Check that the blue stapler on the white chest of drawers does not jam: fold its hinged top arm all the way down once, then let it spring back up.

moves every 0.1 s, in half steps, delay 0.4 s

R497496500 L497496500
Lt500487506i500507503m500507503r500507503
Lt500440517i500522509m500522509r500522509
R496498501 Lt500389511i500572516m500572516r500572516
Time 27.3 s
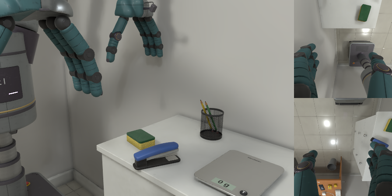C516 R441536388500600500572500569202t500381732i537616735m500616735r463616735e354398437 L486533536500600500428500431202t500620732i537383734m500383734r463383734e425364583

L496496501t500352484i500587512m500587512r500587512
Lt500369463i500580503m500580503r500580503
Li500542498m500542498r500542498
Lt500458473i500511499m500508500r500511499
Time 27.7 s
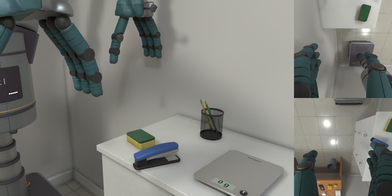C516 R441536388499600500572500569202t500381732i537616735m500616735r463616735e354398437 L486533536500600500428500431133t500570748i537409745m500409745r463409745e425364583

Lt500477485i500500499m500514499r500500499
Lt500486488i500513486m500547481r500513486
Lt500511498i500509459m500540456r500509459
Lt500528501i500497434m500535430r500497434
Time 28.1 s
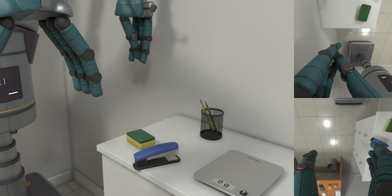C516 R441536388499600500572500569202t500381732i537616735m500616735r463616735e354398437 L486533536500600500428500431000t500470731i537483749m500450753r463483749e425364583

Lt500532503i500490446m500526432r500490446
Lt500533510i500487472m500531443r500487472
Lt500517504i500491494m500515468r500491494
Lt500509502i500494495m500500492r500494495
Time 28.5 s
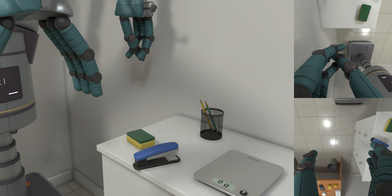C516 R441536388499600500572500569202t500381732i537616735m500616735r463616735e354398437 L486533536500600500428500431000t500468720i537497707m500451732r463497707e425364583

Lt500504501i500497494m500499497r500497494
L500496487500502500500t500502502
L505496464502504499500m500501499
L514498432502508496500
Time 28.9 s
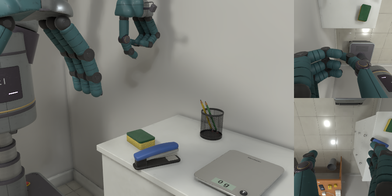C516 R441536388499600500572500569202t500381732i537616735m500616735r463616735e354398437 L486533536500600500428500431000t500501729i537483677m500479676r463483677e425364583

L520502407502510496500t500499501m500502499
L524504392502512496500
L524508389502514496500
L522512390501514494500t500499500
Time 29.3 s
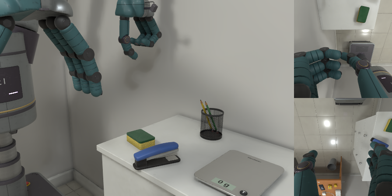C516 R441536388500600500572500569202t500381732i537616735m500616735r463616735e354398437 L488533529501600500426501433000t500502731i537482673m500480674r463482673e427366579

L524516392501514494500t500499500m500501499
L522520393501512494500
L524526392500512493500
L523534395498514494500
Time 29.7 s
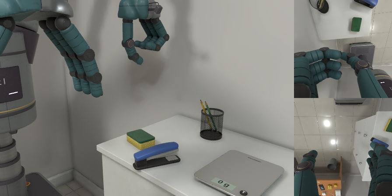C516 R441536388500600500572500569202t500381732i537616735m500616735r463616735e354397437 L494536506502600503420503440000t500501732i537482673m500481674r463482673e434372563

L523540398498514494500
L522546403500514493500e528566424
L520554407498514491500e525570424
L521562412497514492500
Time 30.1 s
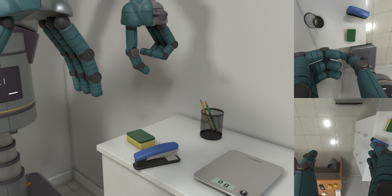C516 R441536388500600500572500569202t500381732i537616735m500616735r463616735e354397438 L499542484504600504415506448000t500501732i537482673m500482673r463482673e439382545

L518570418498512494500
L517570430498512494500
L512564446497510492500
L508546464497508492500
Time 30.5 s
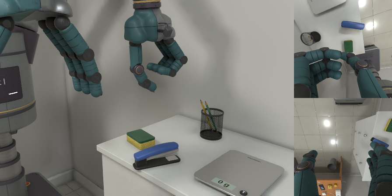C516 R441536388500600500572500569202t500381732i537616735m500616735r463616735e354397438 L504553464507600505410509457000t500500731i537482673m500482673r463482673e445396529

L504530479496506495500
L503514490
hold
L500498503
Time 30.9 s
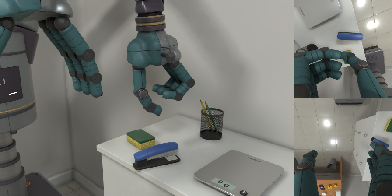C516 R441536388500600500572500569202t500381732i537616735m500616735r463616735e354397438 L508568451510599506408511464000t500500731i537482673m500482673r463482673e447410517

L500496503
L500496503499500498500
hold
L500498497
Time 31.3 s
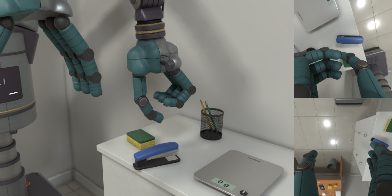C516 R441536388500600500572500569202t500381732i537616735m500616735r463616735e354397438 L508570450511599505407512464000t500500731i537482673m500482673r463482673e447411516

L509508486
L518520474
L523534465
L525540464
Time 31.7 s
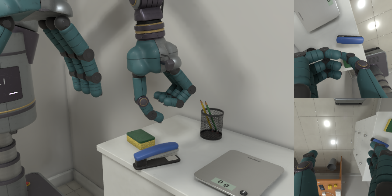C516 R441536388499600500572500569202t500381732i537616735m500616735r463616735e354397437 L508570450511599504407512464000t500500731i537482673m500482673r463482673e447411516

L518544471
L511544484
L504542495
L500538500
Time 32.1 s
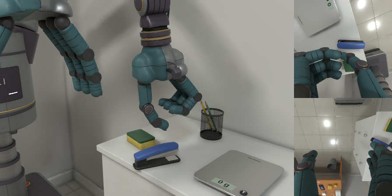C516 R441536388500600500572500569202t500381732i537616735m500616735r463616735e354397438 L513576443510599505407511464000t500500731i537482673m500482673r463482673e450422511

L498534501
L497534502t500501502
L498528504t500503503
L498522504t500506504
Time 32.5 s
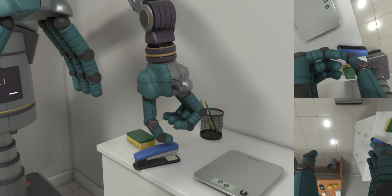C516 R441535388500600500572500569202t500381732i537616735m500616735r463616735e354397438 L515586440511599505407512464000t500498730i537482673m500482673r463482673e451431507

L496522505t500508505
L496524505t500510506
L496526505t500511507
Lt500513508
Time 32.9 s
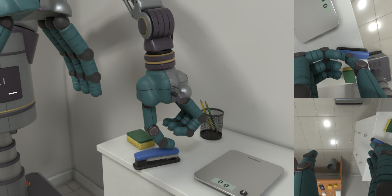C516 R441536388500600500572500569202t500381732i537616735m500616735r463616735e354397437 L515589440511599504407512464000t500494728i537482673m500482673r463482673e451433506

L498526507t500515509
L498526507t500517509
Lt500518510
Lt500520510
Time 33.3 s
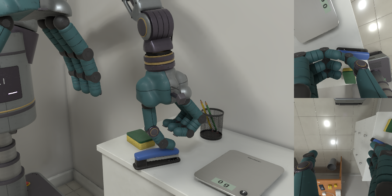C516 R441536388500600500572500569202t500381732i537616735m500616735r463616735e354398437 L515589440512599504408513464000t500493728i537482673m500482673r463482673e451433506

L496524505t500521511
L495510506t500522511
L495496506t500523511
L491488504t500523510
L488480504
R497494502 L487474502t500520509
L490466503
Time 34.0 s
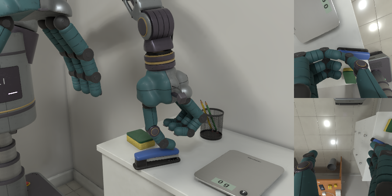C516 R441536388500600500572500569202t500381732i537616735m500616735r463616735e354398437 L516588440512599504408513464000t500497731i537482673m500482673r463482673e451432507

L491454502
L491440504t500506502
L489416508t500488494
R497496502 L482402516t500484493
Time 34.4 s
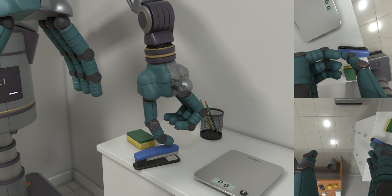C516 R441535388500600500572500569202t500381732i537616735m500616735r463616735e354397438 L515582441512599504407513464000t500509737i537482673m500482673r463482673e450427508

L472404529t500486493
L462416536
L462434536e489450531
L465454534
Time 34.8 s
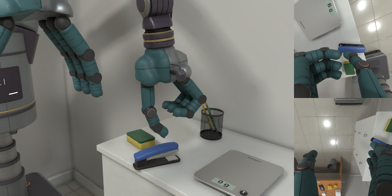C516 R441536388499600500572500569202t500381732i537616735m500616735r463616735e354397438 L513567442512599503407512464000t500508736i537482673m500482673r463482673e447415512

L475474526t500499500
L482484516
hold
hold
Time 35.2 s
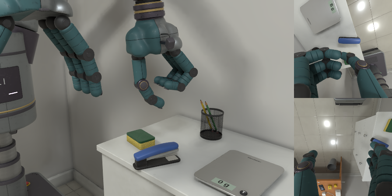C516 R441536388499600500572500569202t500381732i537616735m500616735r463616735e354397437 L507554448512599503407513464000t500501732i537482673m500482673r463482673e442400520

hold
hold
hold
L497494502
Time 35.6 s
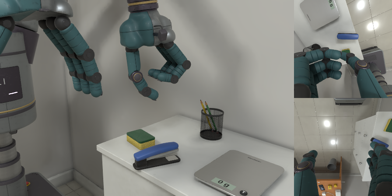C516 R441536388499600500572500569202t500381732i537616735m500616735r463616735e354397437 L504552451512599504407512464000t500500732i537482673m500482673r463482673e441398521

L495492504
hold
hold
hold
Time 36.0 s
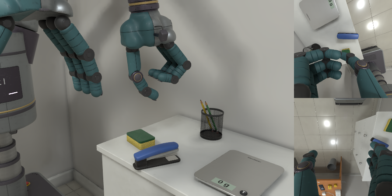C516 R441536388500600500572500569202t500381732i537616735m500616735r463616735e354397438 L504552451511599504407512464000t500500732i537482673m500482673r463482673e441398521

hold
hold
hold
hold
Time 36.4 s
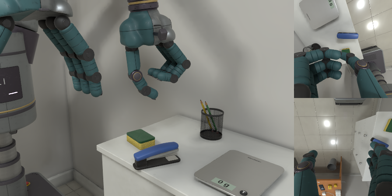C516 R441536388500600500572500569202t500381732i537616735m500616735r463616735e354397437 L503551451511599504407512464000t500500732i537482673m500482673r463482673e441398522

hold
hold
hold
hold
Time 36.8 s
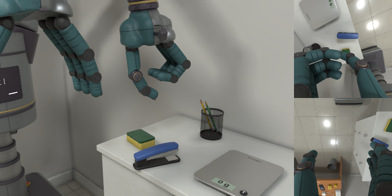C516 R441536388500600500572500569202t500381732i537616735m500616735r463616735e354397437 L503551451511599504407512464000t500500732i537482673m500482673r463482673e441398522

hold
